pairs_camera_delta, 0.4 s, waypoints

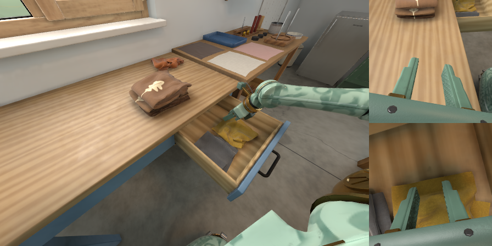R 211 -32 589, -35 31 89, 74 -49 46, 34. L -413 18 180, 63 -5 77, 53 76 -38, 35. Base. Head -26 49. Camera 1126, 0 -66 -75

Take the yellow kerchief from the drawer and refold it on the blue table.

R: position x=+2 y=+13 z=+44 rotation rx=+0.4 ry=+0.0 rz=+0.0 | L: position x=+0 y=+0 z=+0 | base forward=+0 left=+0 turn_left=+0.0
